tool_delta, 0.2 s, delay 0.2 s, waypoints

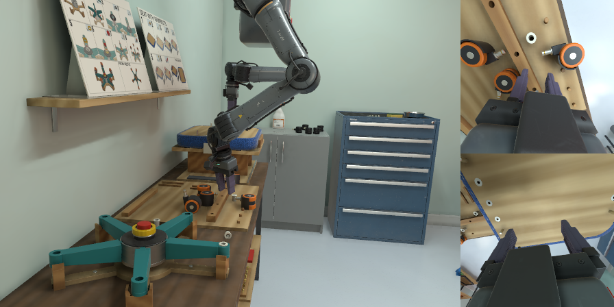R 14 163 1893, 0 100 0, 15 0 99, 94. L -4 392 1337, 14 97 19, 74 3 -67, 37. Base. Camera 474, 1 19 98, 100 -3 0

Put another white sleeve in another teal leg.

R500500500500500500500 L559476529489505548500 B500500500
